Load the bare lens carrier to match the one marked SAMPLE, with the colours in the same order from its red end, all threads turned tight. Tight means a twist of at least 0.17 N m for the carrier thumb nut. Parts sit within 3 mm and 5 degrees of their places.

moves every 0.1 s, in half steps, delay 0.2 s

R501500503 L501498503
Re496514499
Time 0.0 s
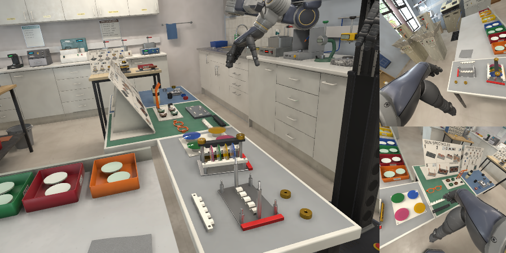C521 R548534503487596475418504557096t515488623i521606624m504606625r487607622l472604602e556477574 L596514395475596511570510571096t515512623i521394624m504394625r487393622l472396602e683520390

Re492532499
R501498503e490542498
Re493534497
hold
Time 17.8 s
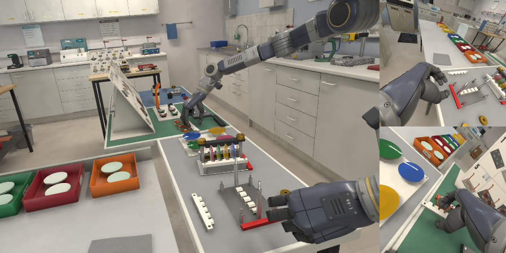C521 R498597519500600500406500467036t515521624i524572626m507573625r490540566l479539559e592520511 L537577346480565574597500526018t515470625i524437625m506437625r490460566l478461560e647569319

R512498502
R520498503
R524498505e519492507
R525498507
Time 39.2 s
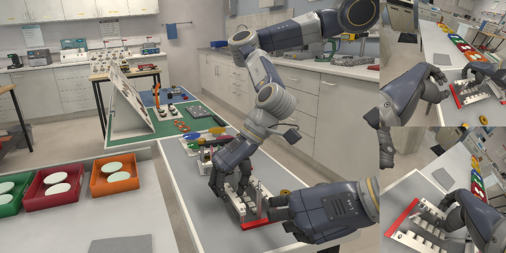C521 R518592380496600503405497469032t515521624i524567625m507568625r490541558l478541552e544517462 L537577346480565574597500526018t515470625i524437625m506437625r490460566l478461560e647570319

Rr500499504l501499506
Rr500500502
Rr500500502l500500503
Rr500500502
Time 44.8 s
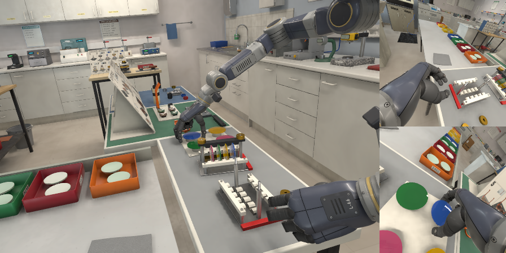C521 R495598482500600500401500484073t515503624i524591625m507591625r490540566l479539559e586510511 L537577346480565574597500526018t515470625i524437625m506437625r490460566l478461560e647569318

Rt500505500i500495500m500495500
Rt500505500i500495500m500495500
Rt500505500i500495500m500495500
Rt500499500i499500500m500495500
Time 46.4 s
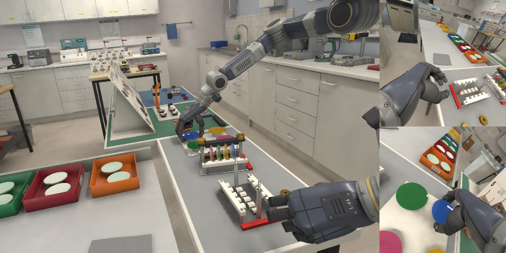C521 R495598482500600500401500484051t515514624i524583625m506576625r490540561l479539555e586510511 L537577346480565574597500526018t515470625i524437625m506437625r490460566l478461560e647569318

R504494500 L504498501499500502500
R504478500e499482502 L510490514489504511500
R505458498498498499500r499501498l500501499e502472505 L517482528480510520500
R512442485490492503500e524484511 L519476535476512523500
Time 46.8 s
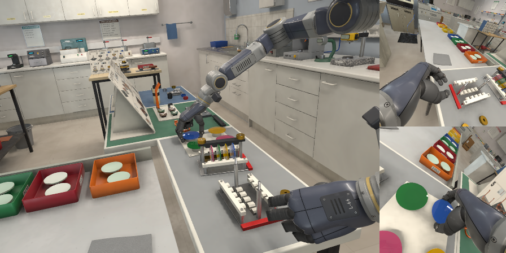C521 R495598482500600500401500484051t515514624i524583625m507576625r491540558l479539553e586510511 L537577346480565573597501526018t515470625i524437625m506437625r490460566l478461560e647569319

R520436469481484506500e542504514 L517476534476510525500e521494489
R525440456476480506500t501510499r500502499l500501499 L517478534476510525500e523484462
R531450441474478507500 L517480534476512523500e518482451
R533458435473476509500 L516480536478512524500e513480454
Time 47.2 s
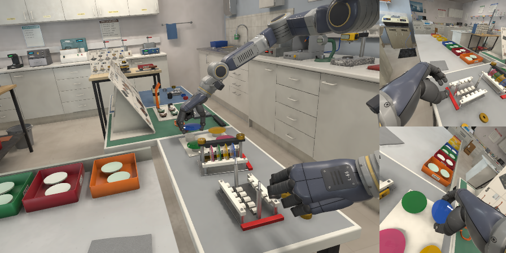C521 R498585478498599490403496476050t514513624i524582626m506575625r490541557l478540552e594508514 L540572354472574562596524515018t515470625i524437625m506437625r490460566l478461560e653569319

R534462434471476508500 L516480536477512526500e510482457
R535466434472476506500 L517478534477510526500e505484463
R536468432472476506500 L518478537478510524500e501486470
R536470432472476506500 L518480537476512523500e496488477
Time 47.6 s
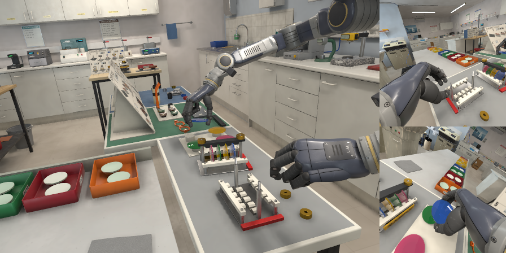C521 R505576463496595469410483461050t515513624i524582626m506574625r490543556l478541551e603519514 L543568362463578550590543500018t515470625i524437625m506437625r490460566l478461560e655565310

R535472430472476506500 L517480534476512523500e494492481
R535474430472478506500 L517478534477510526500e493494485
R537474431474478507500 L516480536477510526500e492496488
R538476429474476507500 L516480536476512523500e488496491
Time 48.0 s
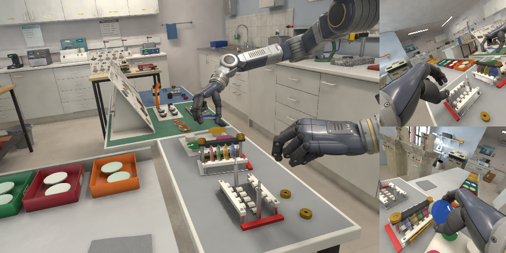C521 R512569447499586449419469450050t515513624i524582626m506574625r490543556l478541551e606530511 L546563369452579539581557484018t515470625i524437625m506437625r490460566l478461560e654563305

R538478429472476506500 L514482535476512523500e488498493
R536480428472476506500 L516482536476510525500e487500495
R536482428472476506500 L516482536477510526500
R536484426472476506500 L514482535478512524500
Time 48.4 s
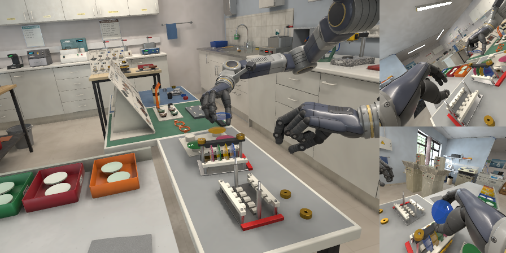C521 R521563431505574432431454445050t515513624i524582626m506574625r490543556l478541551e607540505 L548559377441575529567566466018t515470625i524437625m506437625r490460566l478461560e652562304

R536484426474476507500e487542465 L514482535476512523500
R536486426474478507500e484536464 L514482535476510525500
R535492430474478507500e485538460 L514482535476510525500e483504506
R531502441476480506500e485534460 L514484535476512523500e473502498
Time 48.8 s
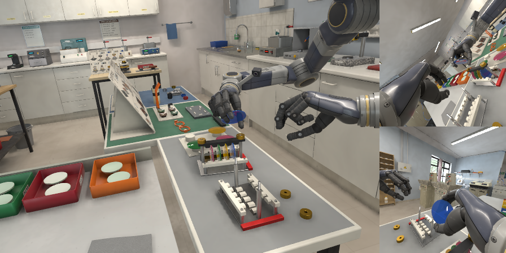C521 R529559414515559420444439444050t515513624i524582626m506574625r490543556l478541551e604550496 L551554385430568522550569448018t515470625i524437625m506437625r490460566l478461560e649564306

R521510455483486504500t502511499i499494499m500496499l500501500 L512484537478512524500e473504503
R512506475490492503500 L510484536477510526500
L509486538476510525500
L501492537476510523500
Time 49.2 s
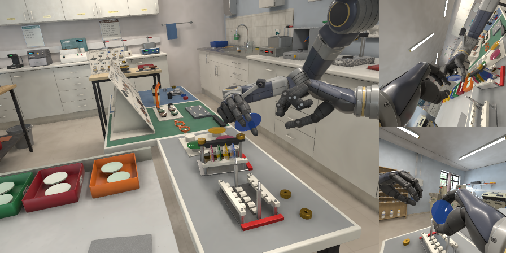C521 R534559402523547415453429448050t515513624i524582625m506574625r490543556l478541551e602555490 L553551393421558517535566434018t515470625i524437625m506437625r490460566l478461560e645564306

L490498533480510520500
L475508521489506513500
L467516509
L478512502
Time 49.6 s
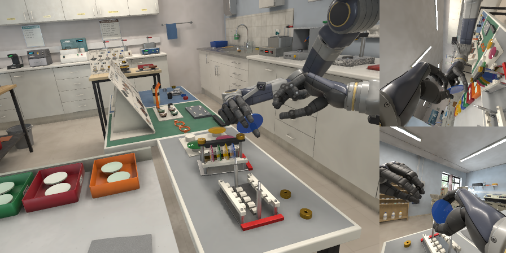C521 R535560402524546414454428448050t516513624i524581625m506574625r490543556l478542551e602556489 L551549401412546514517557420018t515470625i524437625m506437625r490460566l478461560e638567311

L494502500
hold
hold
Rt500510499
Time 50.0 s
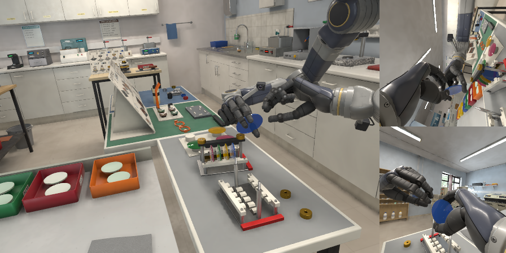C521 R534560402524546415454428448050t516513624i524581625m506574625r490543556l478542551e602556489 L546551402412545514516557420018t515470625i524437625m506437625r490460566l478461560e638568313

L503500499
R503500499
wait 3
L494506500497502501500
L484510503
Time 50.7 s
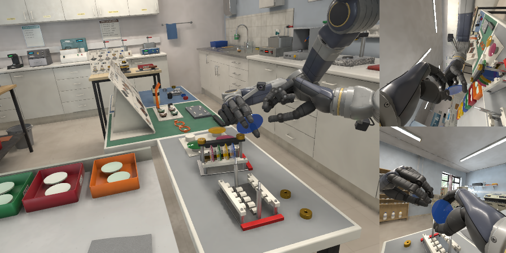C521 R535560402524546415454428448050t515513624i524581625m506574625r490543556l478542551e602556489 L547551402412545514516557420018t515470625i524437625m506437625r490460566l478461560e638568313

L481512504497504501500
R502500501 L482512502496504500500
L489506500
Rt499511499 L498502499500500500500
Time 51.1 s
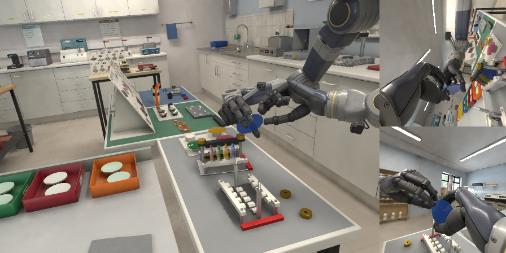C521 R535560402524546415454428448050t515513624i524581625m506574625r490543556l478542551e602556489 L543553403412545515515556418018t515470625i524437625m506437625r490460566l478461560e635567313

hold
hold
hold
Lt500495500i500503501m500503501
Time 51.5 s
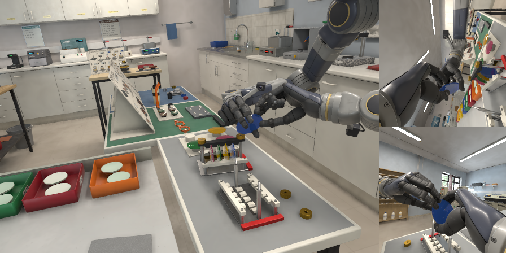C521 R535560402524546415454428448050t514513624i524581625m506574625r490543556l478542551e602556489 L542554403412545515514555418018t515470625i524437625m506437625r490460566l478461560e633567313

Lt500494500m500504501
Lt500494500i500505500m500505500
Lt500495500i500507500m500506500
Lt500495500i500506500m500506500
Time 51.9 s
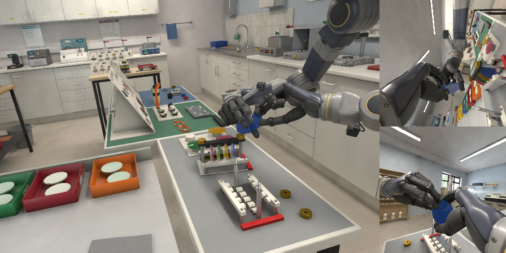C521 R535560402524546415454428448050t514513624i524581625m506574625r490543556l478542551e602556489 L542554403412545515514555418011t515465625i524439626m506440626r490460566l478461560e633567313

Rt502510500m500497500 Lt500495500i500506500m500506500
Li500505499m500503499
Lt500494498m500503498l501500499
Lt501488495i499505497m500505496r500500497l501500497
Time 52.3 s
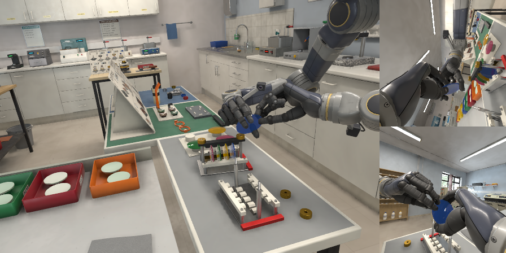C521 R535560402524546415454428448050t514513624i524581625m506575625r490543556l478542551e602556489 L542554403412545515514555418001t515461625i524446626m506445626r490460566l478461560e633567313

Lt502485493i498506497m500507496
Lt502486494r500500497
Rt500508499i499496500 L504498500t501486495i498508498m499508497r500500497l501500498
Rt500503500i500499500m500499500 Ll501500498
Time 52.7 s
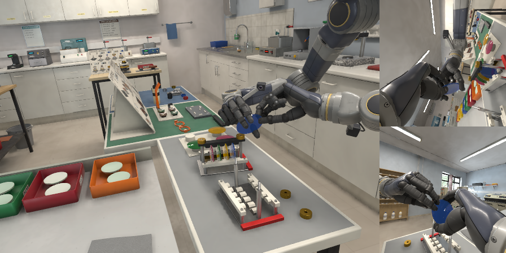C521 R535560402524546415454428448050t515513624i524581625m506575625r490543556l478542551e602556489 L542554403412545515514555418000t515460624i524446625m507446625r490460563l479461557e633567313

Rt500499500i500501500m500501500 Lr500500497l500500498
Rt500498500i500502500m500502500 Lt502485495i498507497r500500497l500500498
Rt500497500i500503500m500504500
Rt500496500i500504500m500504500 Li498506497r500499497l500499498
Rt500489500i500512500m500516500r500499502l501498502
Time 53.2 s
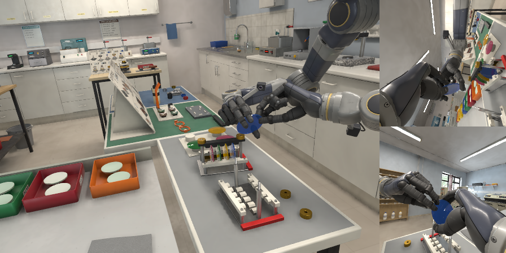C521 R535560402524546414454428448055t515510624i524584625m506576625r490543556l478542551e602556489 L542554403412545515514555418000t515461624i524448626m506447626r490460559l479460554e633567313

Rm500516500r500498506l500499503
Ri500506500m500512500r500499504l501498505 Lr499499499l500499498
Rt500498500r500499503l500499503
Rr500500502l500500502
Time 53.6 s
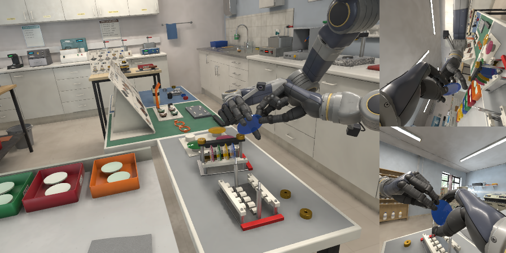C521 R535560402524546414454428448076t515501624i524594625m507590626r490541558l478541553e602556489 L542554403412545515514555418000t515460624i524447625m506446626r490459557l479460552e633567313

Rl500500502 Lr500498499
Rr500500502
Rr500500502
Rr500500502l501500502
R501496503r500500502 L502502494
R498488523503502499500 L507512475496500499500
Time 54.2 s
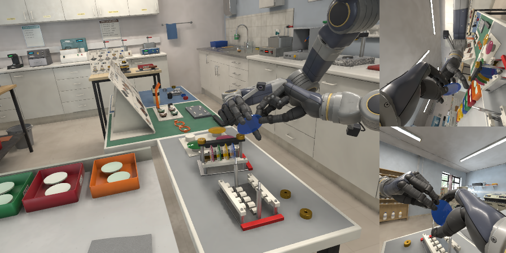C521 R535560402524546415454428448081t515499624i524595625m507594625r490541564l478540558e602556489 L542554403412545515514555418000t515460624i524447625m506446626r490457556l478459551e633567313

R493480547507506498500r500499501l500499501 L509522454488500498500
R492488561514512497500 L502524443478500496500
R494502568522518493500e532466540 L493522440471500493500
R493512570526522493500e537462544 L487520439467502492500
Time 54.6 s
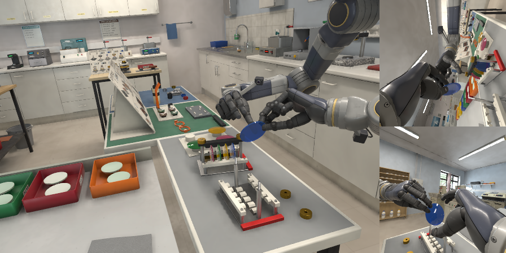C521 R533558411520551416451431447081t515499624i524595625m507594625r490540566l479539560e605553494 L542558394413548511515547413000t515460624i524447625m506446626r490457556l478459551e632562302

R493518570526522493500e538464536 L481522442465502491500
R494518568526522493500e536464531 L481528448465500491500
R494518568526522493500e532464529 L483538455469500492500
R496520567526522495500e529464526 L488552470477500493500
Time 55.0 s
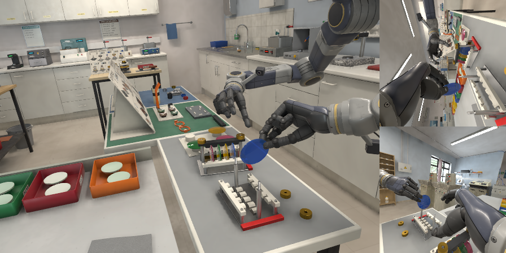C521 R530562427510566425437446444081t515499624i524595625m507594625r490540566l479539560e613544502 L538564381416555498517521404000t515460624i524447625m506446626r490457556l478459551e619546287

R494522566526522495500e527462525 L497564486484500496500
R494522566528522494500 L501560496492500499500
R494522566528522494500 L503550499
R492522566526522493500e512448526 L504528501
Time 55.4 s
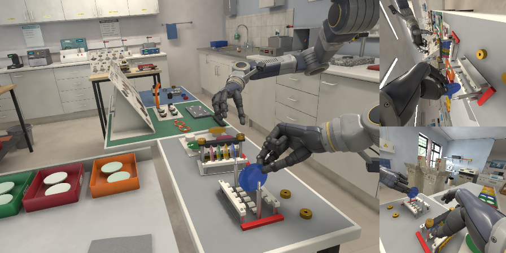C521 R528568443502579439425461446081t515499624i524595625m507594625r490540566l479539560e620536508 L536577376418557491517508402000t515460624i524447625m506446626r490457556l478459551e618545287

R492524566526522493500e504426534 L503508499
R492524566527522495500e501422530
R493524564526522495500e499436521
R493524564526522493500
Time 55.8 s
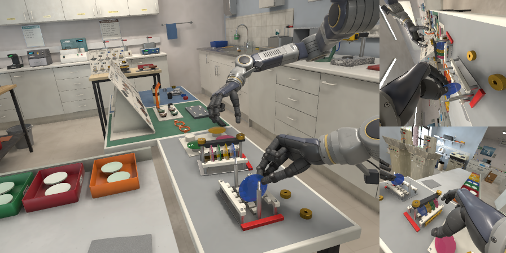C521 R526573457498589454416474452081t515499624i524595625m507594625r490540566l479539560e621526512 L537581377418557490517508402000t515460624i524447625m506446626r490457556l478459551e619547288

R493524564526522493500
R491526563528522494500
R491526563528522494500e472430513
R491526563526522495500e462428509
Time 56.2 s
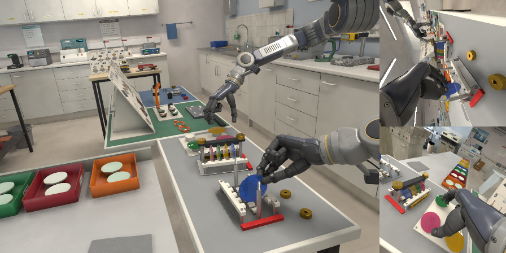C521 R523580474497597476407488465081t515499624i524595625m507594625r490540566l479539560e620510517 L537581377418557491517508402000t515460624i524447625m506446626r490457556l478459551e620547288

R492526561526522495500e456430505
R493522553524520494500e447436499
R495514543519516496500e455446496
R497506525511508498500e474470496
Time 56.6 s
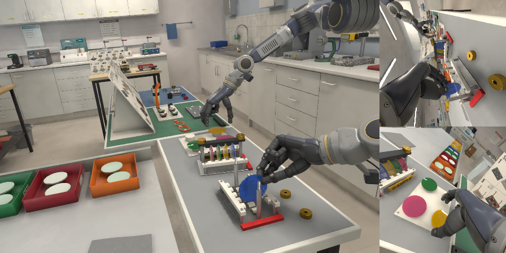C521 R521586488499600495402498480081t515499624i524595625m507594625r490540566l479539560e610495518 L537581377418557491517508402000t515460624i524447625m506446626r490457556l478459551e620547288

Re492490499
hold
hold
hold
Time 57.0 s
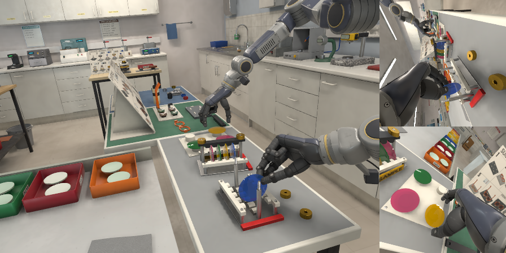C521 R520587492500600500401500483081t515499624i524595625m507594625r490540566l479539560e607491517 L537581377418557491517508402000t515460624i524447625m506446626r490457556l478459551e619547288

hold
hold
R503498497 L501500498
hold
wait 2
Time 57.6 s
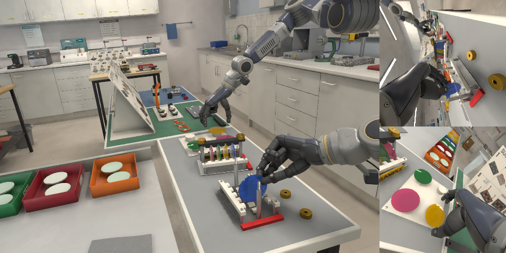C521 R521587492500600500401500483081t515499624i524595625m507594625r490540566l479539560e607491517 L536581376418557491517508402000t515460624i524447625m506446626r490457556l478459551e619547288

L503504497t502488496i499505498m499506497
L504512495t502490497i499504499m499505498
L504518495t502492497i499503499m500504498
L503518497498500499500t502493498m500503498r500500501l500500501
L503514499t501494498r500501502l501500502
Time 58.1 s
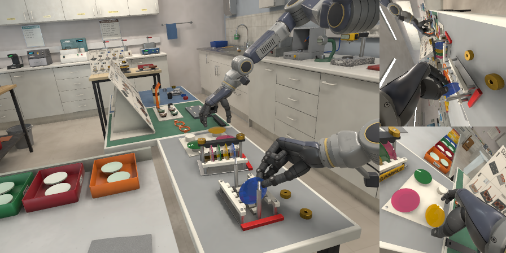C521 R521587492500600500401500483081t515499624i524595625m507594625r490540566l479539560e607491517 L537583376418557491517508402000t516460625i524446626m506446626r490457556l478459551e620548288

L502510501t501495498i500503499m500502499r500501503
L503506499l501501502
Lr500501502l500501502
Lt501495499i499502499r500501502l500501502
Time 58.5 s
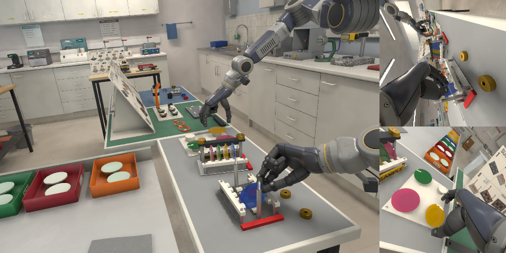C521 R521587492500600500401500483081t515499624i524595625m507594625r490540566l479539560e607491517 L537586376418557490517507402000t516461624i524446626m506446625r490458558l479459552e621549289

hold
Lt500499500i500499500m500499500r500500499l501500500
Lt500500499r500500499
Li500499500
Li500499500m500499500
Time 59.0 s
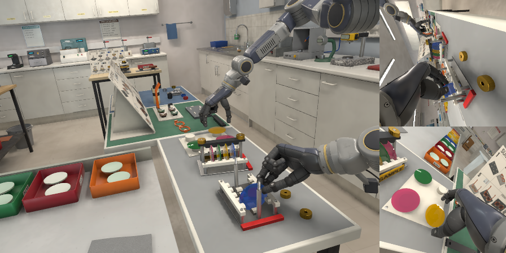C521 R521587492500600500401500483081t515499624i524595625m507594625r490540566l479539560e607491517 L537586376418557490517507402001t516461625i524445626m507445626r490459560l479460554e622549289

Lt500499500
hold
Li500499500m500499500
hold
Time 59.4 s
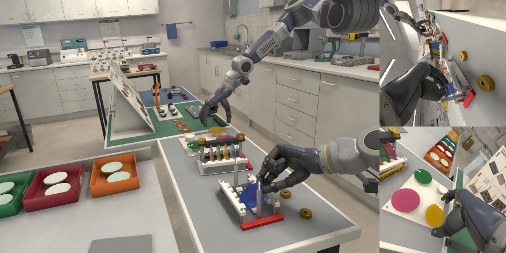C521 R521587492500600500401500483081t515499624i524595625m507594625r490540566l479539560e607491517 L537586376418557490517507402003t516461624i524444626m507444626r490459560l479460554e622549289

hold
Lm500499500
Li501499500
hold
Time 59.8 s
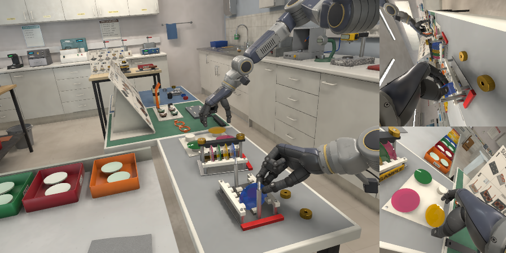C521 R521587492500600500401500483081t515499624i524595625m507594625r490540566l479539560e607491517 L537586376418557490517507402003t516461624i524443626m507443626r490459560l479460554e622549289

Li500499500m500499500
Li500499500
hold
Li500499500m500499500
hold
Li500499500
L503498499m500499500
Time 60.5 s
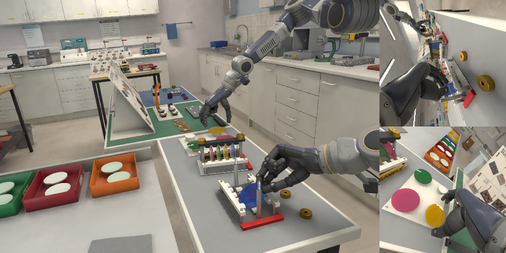C521 R521587492500600500401500483081t515499624i524595625m507594625r490540566l479539560e607491517 L537586376419557490517507402005t516461624i525441626m507441626r490459560l479460554e622549289

Li500499500
L505496498
L509494499i500499500m500499500
L513492500
L518486503i500499500
L520484503m500499500
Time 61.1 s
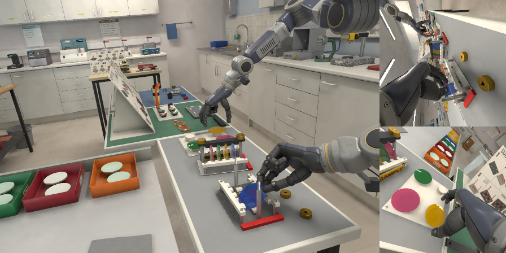C521 R521587492500600500401500483081t515499624i524595625m507594625r490540566l479539560e607491517 L538585376419557490517507402006t516461624i525440626m507440626r490459560l479460554e622549289

L515490501i500499500
L506496500
Li500499500m500499500
hold
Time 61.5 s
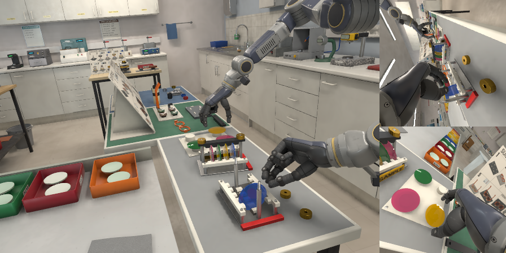C521 R521587492500600500401500483081t515499624i524595625m507594625r490540566l479539560e607491517 L541583377418557490517507402007t516461624i525439626m507439626r490459560l479460554e623549288

R503500499 Li500499500
R503516499499500502500 Lm500499500
R500536500 Li500499500
R500546500e481534499
R501544498e483528500 Li500499500m500499500
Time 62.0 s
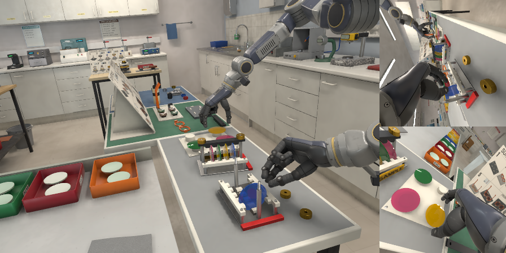C521 R521590492500600500401500483081t515499624i524595625m507594625r490540566l479539560e606495517 L541583377418557490517507402008t516461624i525437626m507438626r490459560l479460554e623549288

R503526499500502500500
R503508499 Li500499500
Lm500499500
Li500499500
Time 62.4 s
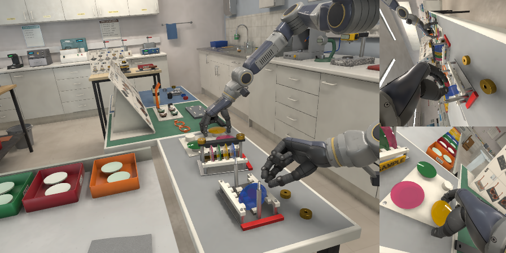C521 R520598492500600499401500483080t515499624i524595625m507594625r490540566l479539560e604499517 L540583377419557490517507402009t516461624i525437626m507437626r490459560l479460554e623549288

hold
Lm500499500
Rm499500500 Li500499500
R502498501
Lm500499500
Li500499500
